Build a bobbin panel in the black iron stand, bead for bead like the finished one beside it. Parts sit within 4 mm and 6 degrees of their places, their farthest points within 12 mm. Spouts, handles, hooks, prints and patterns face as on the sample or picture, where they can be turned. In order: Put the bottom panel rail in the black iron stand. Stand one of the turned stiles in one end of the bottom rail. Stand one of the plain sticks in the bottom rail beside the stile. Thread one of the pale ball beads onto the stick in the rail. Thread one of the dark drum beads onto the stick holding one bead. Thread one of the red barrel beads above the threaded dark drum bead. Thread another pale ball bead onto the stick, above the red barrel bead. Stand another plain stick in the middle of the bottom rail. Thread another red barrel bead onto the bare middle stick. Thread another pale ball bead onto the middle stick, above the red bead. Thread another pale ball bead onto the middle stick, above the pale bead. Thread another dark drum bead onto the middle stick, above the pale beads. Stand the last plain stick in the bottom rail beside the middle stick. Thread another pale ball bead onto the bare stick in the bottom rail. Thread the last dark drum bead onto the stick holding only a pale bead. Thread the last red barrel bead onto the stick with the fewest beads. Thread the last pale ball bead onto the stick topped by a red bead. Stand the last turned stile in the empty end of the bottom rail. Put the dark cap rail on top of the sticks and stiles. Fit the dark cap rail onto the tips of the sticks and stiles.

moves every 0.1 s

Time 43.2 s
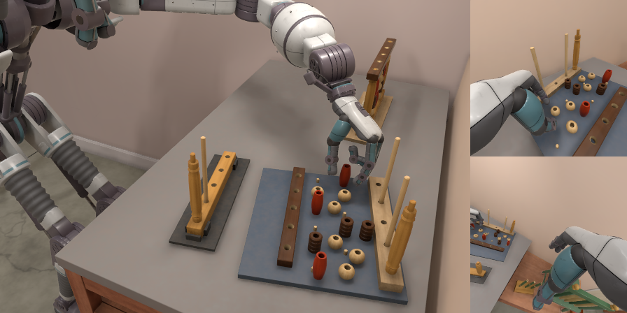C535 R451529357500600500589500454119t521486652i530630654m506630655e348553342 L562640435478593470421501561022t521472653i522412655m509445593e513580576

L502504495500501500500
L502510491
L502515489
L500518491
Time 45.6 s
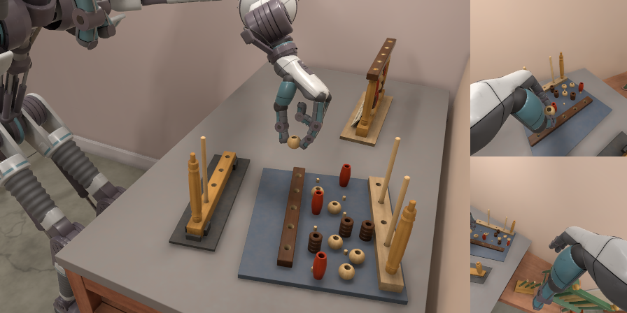C535 R451530357500600501589500454119t521486652i530630654m506630655e349554342 L528614433484593466411501545011t521465653i523421654m509445580e513567580

L448472503501491501500e501484495
L448471502500492501500e501482490
L447475503501492501500e502483486
L447473501501492500500e502479479
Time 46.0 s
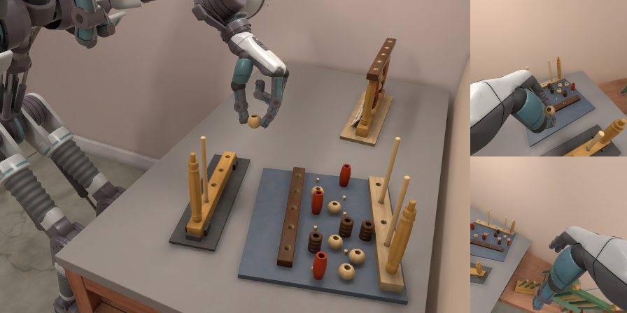C535 R451529357500600500589500454119t521486652i530630654m506630655e349553342 L507602435488592463406501533012t521465653i523421654m509445579e514561578

L447477498501493500500e503481474
L449480493501494501500e503480468
L458490487502496501500
L469497481
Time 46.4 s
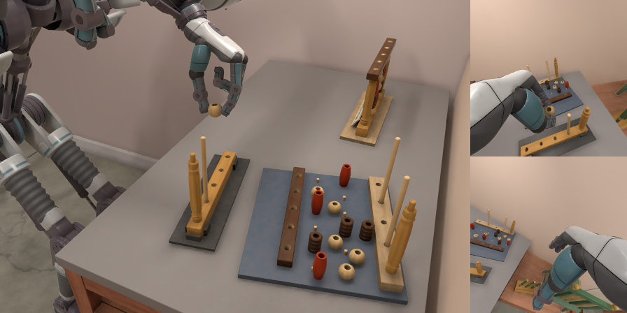C535 R451529357500600500589500454119t521486652i530630654m506630655e349554342 L488595431491593463403501526012t521465653i523421654m509445579e515553565

L482503482
L491505487
hold
L499501499
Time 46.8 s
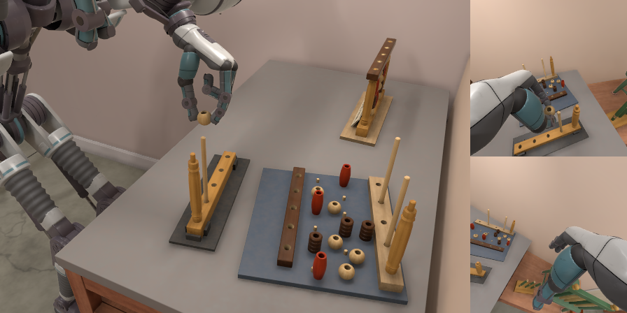C535 R451530357500600500589500454119t521486652i530630654m506630655e349554342 L485596427491593464403501526012t521465653i523421654m509445579e515553557

L500500500
hold
hold
hold
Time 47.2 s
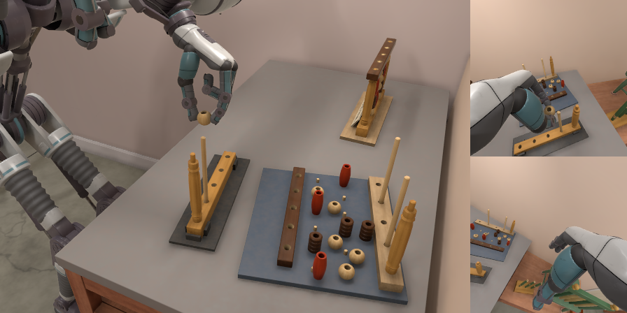C535 R451530357500600500589500454119t521486652i530630654m506630655e349554342 L485596426491593464403501526012t521465653i523421654m509445579e515554557

hold
hold
L500501497500499501500
L500502494500499503500
L500504488501500506500e500502491
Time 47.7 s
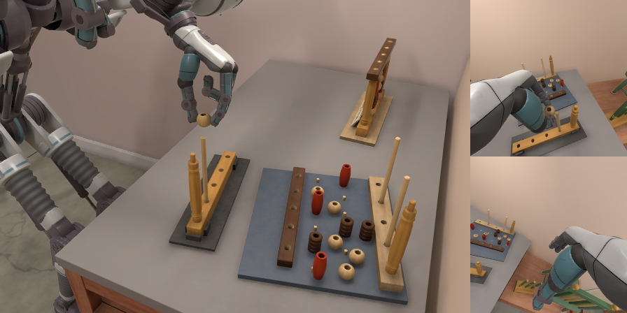C535 R451529357500600500589500454119t521486652i530630654m506630655e349554342 L484597425488593464403498525012t521465653i523421654m509445579e515554555

L500505485501500507500e500502489
L500507487501500506500
L499510493
L500510497500500501500
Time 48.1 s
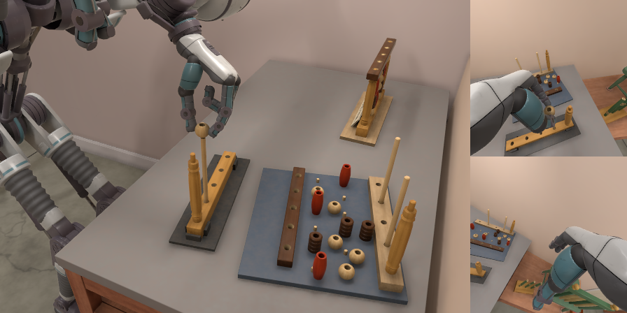C535 R451530357500600500589500454119t521486652i530630654m506630655e349554342 L484600420482592465404491526012t521465653i523421654m509445579e515556552

L500511500
L500515500
L500521500
L500529499e501514500
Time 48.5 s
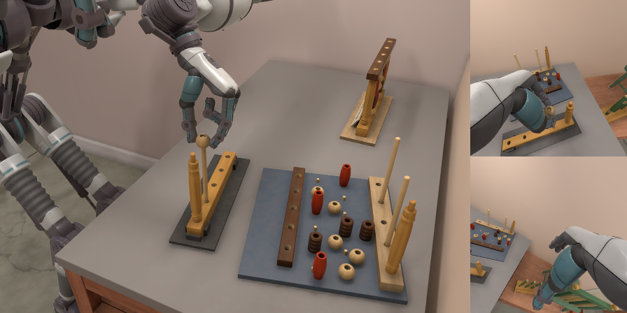C535 R451529357500600500589500454119t521486652i530630654m506630655e349554342 L484608420482592465404491525012t521465653i523421654m509445579e516560551

L500536499e501517500
L500540500e501521501
L500544501e500525499
L500543500e500525500
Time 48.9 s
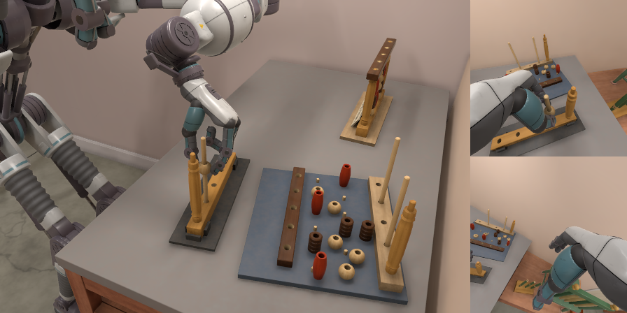C535 R451530357500600500589500454119t521486652i530630654m506630655e349553342 L484624420482592465404491526012t521465653i523421654m509445579e516568551

L500542500e499525499
L500537500e499522500
L500531500e499518500
L500522500500500500500
